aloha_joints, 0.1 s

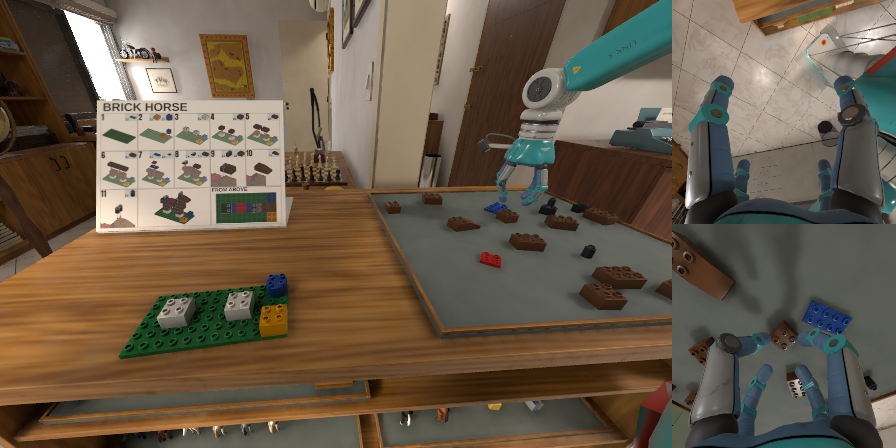R joints 57 98 -90 75 -67 59 -85, 338 -689 901, -1 -2 -100, -38 -93 2, 43, tips 0 -29 123, 29 0 124, 0 28 123, -28 0 123. L joints 127 89 -80 108 -47 114 -35, 305 327 1307, -1 0 -100, 0 -100 0, 126, tips 0 73 123, 73 0 123, 0 -73 123, -73 0 123. Torso joints 477. Base. Head -35 28. Camera 151 -53 1099, 72 -51 -46, -58 -82 0
[2.223, 1.546, -1.388, 1.882, -0.826, 1.989, -0.616, 1.00, 0.000, 0.073, 0.123, 0.073, 0.000, 0.123, 0.000, -0.073, 0.123, -0.073, 0.000, 0.123, 0.988, 1.717, -1.576, 1.313, -1.171, 1.038, -1.480, 0.34, 0.000, -0.029, 0.123, 0.029, 0.000, 0.124, 0.000, 0.028, 0.123, -0.028, 0.000, 0.123, 0.477, 0.000, 0.000, 0.000, -0.615, 0.480]

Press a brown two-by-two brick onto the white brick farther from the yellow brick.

[2.223, 1.545, -1.389, 1.882, -0.826, 1.989, -0.616, 1.00, 0.000, 0.073, 0.123, 0.073, 0.000, 0.123, 0.000, -0.073, 0.123, -0.073, 0.000, 0.123, 0.948, 1.676, -1.583, 1.281, -1.159, 0.992, -1.492, 0.33, 0.000, -0.028, 0.123, 0.028, 0.000, 0.124, 0.000, 0.027, 0.124, -0.027, 0.000, 0.123, 0.477, 0.000, 0.000, 0.000, -0.614, 0.481]
